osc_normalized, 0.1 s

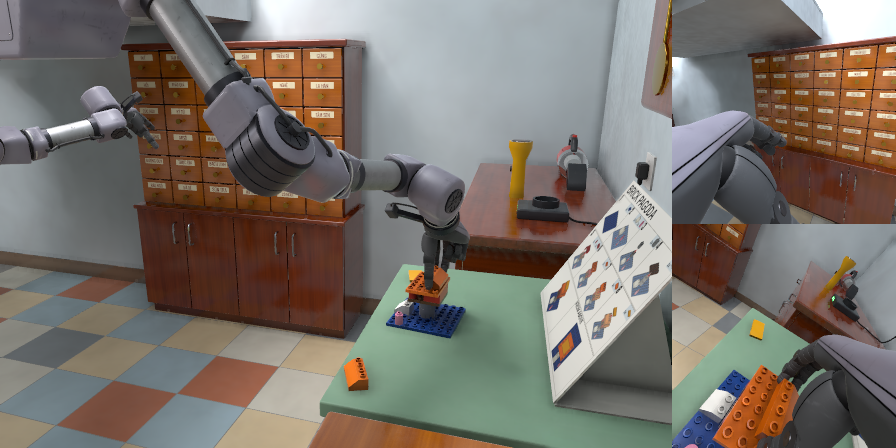R 444 -502 95, 1 5 -100, 98 19 2, 57, tips 15 9 124, 24 82 125, 5 81 124, -12 43 56, -28 40 51. L 513 434 294, 66 -9 -75, -46 -83 -30, 96, tips 15 12 123, 26 -105 124, 5 -106 125, -16 -106 122, -40 -102 103. Base. Camera -474 -919 496, 78 55 -29, 58 -82 -1

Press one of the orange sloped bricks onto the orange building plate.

[-0.007, 0.007, -0.015, 0.008, 0.000, 0.000, 0.11, 0.000, 0.000, 0.000, 0.000, 0.000, 0.000, 0.000, 0.000, 0.000, 0.000, 0.000, 0.000, 0.000, 0.000, 0.000, 0.000, 0.000, 0.000, 0.000, 0.000, 0.000, -1.00, 0.000, 0.000, 0.000, 0.000, 0.000, 0.000, 0.000, 0.000, 0.000, 0.000, 0.000, 0.000, 0.000, 0.000, 0.000, 0.000, 0.000, 0.000]
